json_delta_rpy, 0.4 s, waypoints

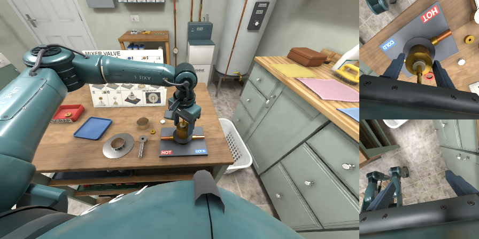R 311 -438 256, 0 0 -100, 0 -100 0, 110. L 421 53 102, -1 0 -100, 56 83 0, 62. Base. Head 10 46. Camera 109 14 468, 69 12 -72, 17 -99 0

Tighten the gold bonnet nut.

{"right": {"position": {"x": 0.1, "y": 0.2, "z": 0.1}}, "left": {"position": {"x": -0.1, "y": -0.1, "z": 0.1}, "rotation": {"roll": 0.4, "pitch": -0.1, "yaw": 51.6}}, "base": {"forward": 0.1, "left": -0.1, "turn_left": 0.0}}
